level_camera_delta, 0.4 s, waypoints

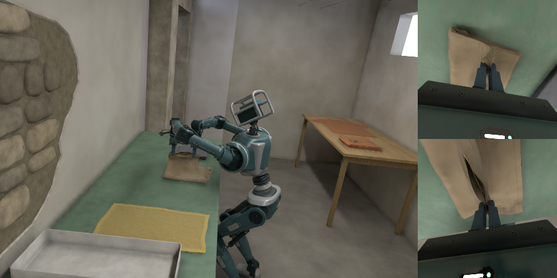R -24 732 1858, 0 100 0, 7 0 100, 7. L -160 731 1859, 0 100 -1, 5 1 100, 7. Base. Camera 866, 3 31 95, 100 -10 0

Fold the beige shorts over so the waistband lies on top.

R501503504496500500498 L501503504496500500501
